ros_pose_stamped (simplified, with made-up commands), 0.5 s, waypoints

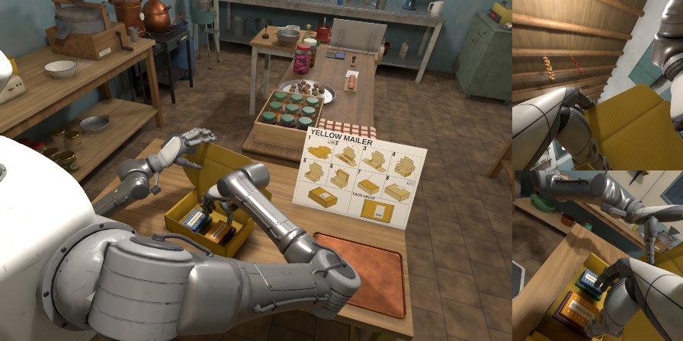R 532 -8 115, 0 0 -100, 0 100 0, 62, tips 12 11 134, 25 89 136, 7 89 135, -11 89 131. L 631 112 256, 80 -43 -42, -37 20 -91, 104, tips 9 10 133, 25 -113 135, 6 -112 135, -11 -113 131. Base. Camera -33 -444 885, 68 37 -63, 51 -86 5
right_pose: {position: {x: 0.5321, y: -0.0081, z: 0.1147}, orientation: {x: -0.002, y: 1.000, z: 0.002, w: 0.002}}
right_gripper: {position: 0.0620}
right_thumb: {thumb_x: 0.0120, thumb_y: 0.0107, thumb_z: 0.1341}
right_index: {index_x: 0.0248, index_y: 0.0888, index_z: 0.1355}
right_middle: {middle_x: 0.0065, middle_y: 0.0890, middle_z: 0.1353}
right_ring: {ring_x: -0.0114, ring_y: 0.0891, ring_z: 0.1314}
left_pose: {position: {x: 0.6306, y: 0.1118, z: 0.2563}, orientation: {x: -0.434, y: 0.722, z: -0.462, w: 0.278}}
left_gripper: {position: 0.1037}
left_thumb: {thumb_x: 0.0087, thumb_y: 0.0102, thumb_z: 0.1328}
left_index: {index_x: 0.0249, index_y: -0.1128, index_z: 0.1347}
left_middle: {middle_x: 0.0064, middle_y: -0.1124, middle_z: 0.1355}
left_ring: {ring_x: -0.0112, ring_y: -0.1132, ring_z: 0.1315}
base: {forward: 0.0000, left: 0.0000, turn_left: 0.000}

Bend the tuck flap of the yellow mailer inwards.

right_pose: {position: {x: 0.5341, y: -0.1142, z: 0.1752}, orientation: {x: 0.065, y: 0.996, z: 0.047, w: -0.029}}
right_gripper: {position: 0.0671}
right_thumb: {thumb_x: 0.0116, thumb_y: 0.0083, thumb_z: 0.1340}
right_index: {index_x: 0.0248, index_y: 0.0921, index_z: 0.1355}
right_middle: {middle_x: 0.0065, middle_y: 0.0918, middle_z: 0.1353}
right_ring: {ring_x: -0.0114, ring_y: 0.0934, ring_z: 0.1313}
left_pose: {position: {x: 0.5824, y: 0.1105, z: 0.2284}, orientation: {x: -0.434, y: 0.722, z: -0.461, w: 0.277}}
left_thumb: {thumb_x: 0.0086, thumb_y: 0.0103, thumb_z: 0.1328}
left_index: {index_x: 0.0249, index_y: -0.1099, index_z: 0.1353}
left_middle: {middle_x: 0.0063, middle_y: -0.1126, middle_z: 0.1355}
left_ring: {ring_x: -0.0112, ring_y: -0.1128, ring_z: 0.1314}
base: {forward: 0.0001, left: 0.0000, turn_left: 0.000}
